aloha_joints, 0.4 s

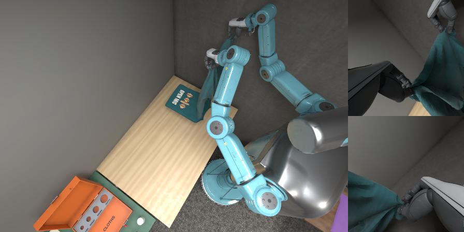R joints 79 20 -7 72 20 -107 1, 596 -340 692, 9 0 -100, 99 -4 9, 0, tips 15 28 124, 21 43 123, 4 44 124. L joints 95 -17 -44 56 30 -98 40, 544 -99 704, 12 -2 -99, -98 18 -12, 0, tips 16 -35 124, 22 -50 125, 4 -46 125. Torso joints 560. Base. Camera 256 446 1385, 30 -29 -91, -72 -69 -2
[1.653, -0.292, -0.769, 0.980, 0.520, -1.708, 0.706, 0.00, 0.016, -0.035, 0.124, 0.022, -0.050, 0.125, 0.004, -0.046, 0.125, 1.377, 0.349, -0.114, 1.262, 0.343, -1.869, 0.019, 0.00, 0.015, 0.028, 0.124, 0.021, 0.043, 0.123, 0.004, 0.044, 0.124, 0.560, 0.000, 0.000, 0.000]

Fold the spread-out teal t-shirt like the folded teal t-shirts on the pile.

[1.634, -0.244, -0.838, 1.130, 0.594, -1.753, 0.784, 0.00, 0.021, -0.075, 0.102, 0.017, -0.020, 0.109, 0.006, -0.033, 0.117, 1.318, 0.375, -0.086, 1.399, 0.365, -1.942, 0.034, 0.00, 0.020, 0.069, 0.105, 0.017, 0.021, 0.109, 0.005, 0.033, 0.117, 0.558, 0.000, 0.000, 0.000]
